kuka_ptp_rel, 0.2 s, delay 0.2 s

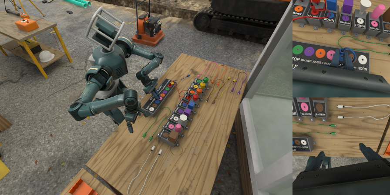R joints 132 75 -111 96 -78 108 -159, 399 -442 235, 0 0 -100, 0 -100 0, 110. L joints 77 3 -83 107 38 -97 78, 440 -100 102, 63 -15 -76, -29 -96 -5, 13. Torso joints 370. Base. Camera 644 -887 988, -24 63 -74, 95 31 -4

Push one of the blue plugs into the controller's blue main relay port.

L: PTP_REL {A1 -0.08, A2 -0.11, A3 -0.15, A4 -0.11, A5 -0.12, A6 0.06, A7 0.09}
L: GRIP(0.0)
